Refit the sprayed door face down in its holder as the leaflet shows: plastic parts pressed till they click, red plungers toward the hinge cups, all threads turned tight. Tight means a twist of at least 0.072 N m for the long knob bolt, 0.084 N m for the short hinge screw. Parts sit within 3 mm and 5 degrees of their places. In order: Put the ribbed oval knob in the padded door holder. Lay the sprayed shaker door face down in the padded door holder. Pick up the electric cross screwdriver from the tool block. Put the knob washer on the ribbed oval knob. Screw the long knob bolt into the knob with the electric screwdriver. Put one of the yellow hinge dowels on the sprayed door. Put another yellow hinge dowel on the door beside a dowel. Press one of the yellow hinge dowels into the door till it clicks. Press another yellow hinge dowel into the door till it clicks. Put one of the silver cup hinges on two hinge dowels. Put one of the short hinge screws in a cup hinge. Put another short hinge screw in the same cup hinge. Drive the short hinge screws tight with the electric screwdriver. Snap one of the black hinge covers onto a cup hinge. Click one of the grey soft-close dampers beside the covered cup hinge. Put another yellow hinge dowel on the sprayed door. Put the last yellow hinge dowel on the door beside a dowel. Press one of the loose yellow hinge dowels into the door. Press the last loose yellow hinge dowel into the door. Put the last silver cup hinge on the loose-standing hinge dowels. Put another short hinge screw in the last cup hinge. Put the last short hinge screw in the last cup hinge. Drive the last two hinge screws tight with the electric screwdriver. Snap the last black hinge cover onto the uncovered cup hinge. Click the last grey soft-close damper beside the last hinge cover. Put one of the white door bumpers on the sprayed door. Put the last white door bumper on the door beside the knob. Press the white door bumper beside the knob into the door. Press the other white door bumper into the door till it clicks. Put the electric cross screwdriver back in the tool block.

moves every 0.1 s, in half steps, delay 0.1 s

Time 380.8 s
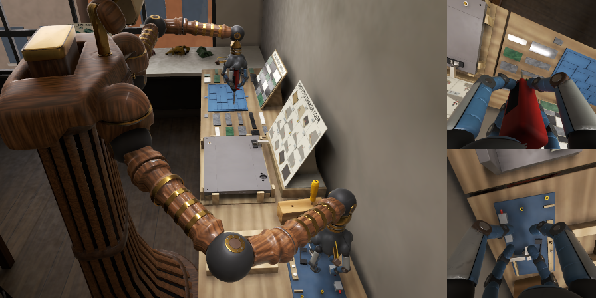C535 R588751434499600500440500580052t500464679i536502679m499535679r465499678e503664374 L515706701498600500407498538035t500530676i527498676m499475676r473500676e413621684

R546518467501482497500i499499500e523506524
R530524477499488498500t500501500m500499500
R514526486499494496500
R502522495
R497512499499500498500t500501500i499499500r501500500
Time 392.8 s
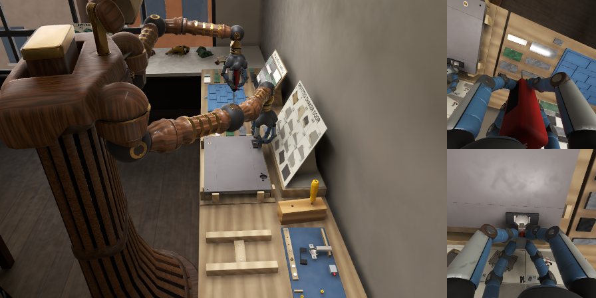C535 R551752629500600500563500578025t500477677i522503677m503521676r477494676e506666536 L514706701498600500407498538035t500530676i527498676m499475676r473501676e414621684

R499490496
R499490496
hold
hold
hold
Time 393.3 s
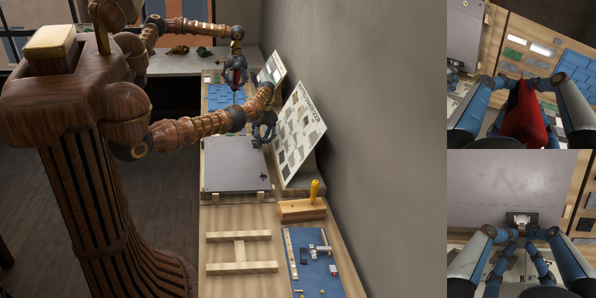C535 R551751629500600500563500578025t500476678i522503677m503521676r477494677e507667534 L515706701498600500407498538035t500530676i527498676m499475676r473501676e413621684

hold
R499488496
R499486496
hold
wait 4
R499492496
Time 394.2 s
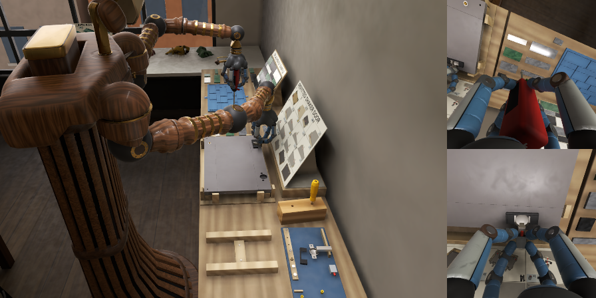C535 R551751629500600500563500578025t500477678i522503677m503521676r477494677e507667534 L515706701498600500407498538035t500530676i527498676m499475676r473501676e413620684

R499496496t500509495i487498493m498488494r511504494
R499496496t500503499i495499498m499496498r504502498
Rt500499500i501500500m500501500r499500500
Rt500499500i501500500m500501500r499500500
Rt500499500i502500500m500502500r498501500
Rt500498500i502500500m500503500r498501500
